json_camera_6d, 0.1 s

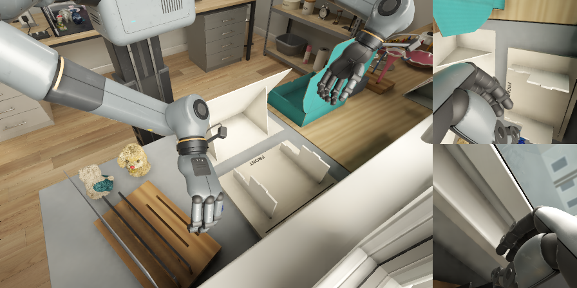R -31 156 474, -18 90 40, 44 43 -79, 18, tips 17 30 124, 25 64 125, 6 64 125, -14 64 121. L 330 -128 614, -39 92 -7, 19 0 -98, 24, tips 17 -26 123, 25 -67 125, 6 -67 125, -14 -67 121. Base. Camera 665, 0 -68 -73
{"right": {"position": [-0.031, 0.156, 0.474], "rotation": [0.881, -0.036, 0.472, 0.439, 0.435, -0.787], "gripper": 0.018, "thumb": [0.017, 0.030, 0.124], "index": [0.025, 0.064, 0.125], "middle": [0.006, 0.064, 0.125], "ring": [-0.014, 0.064, 0.121]}, "left": {"position": [0.330, -0.128, 0.614], "rotation": [0.900, 0.396, 0.180, 0.195, 0.003, -0.981], "gripper": 0.024, "thumb": [0.017, -0.026, 0.123], "index": [0.025, -0.067, 0.125], "middle": [0.006, -0.067, 0.125], "ring": [-0.014, -0.067, 0.121]}, "base": [0.000, 0.000, 0.000]}

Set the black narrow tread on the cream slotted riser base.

{"right": {"position": [-0.046, 0.160, 0.479], "rotation": [0.929, 0.065, 0.365, 0.296, 0.464, -0.835], "gripper": 0.018, "thumb": [0.016, 0.030, 0.123], "index": [0.026, 0.064, 0.125], "middle": [0.006, 0.064, 0.124], "ring": [-0.014, 0.064, 0.121]}, "left": {"position": [0.331, -0.128, 0.614], "rotation": [0.900, 0.397, 0.180, 0.195, 0.003, -0.981], "gripper": 0.025, "thumb": [0.017, -0.026, 0.123], "index": [0.025, -0.067, 0.125], "middle": [0.006, -0.066, 0.124], "ring": [-0.014, -0.066, 0.121]}, "base": [0.000, 0.000, 0.000]}
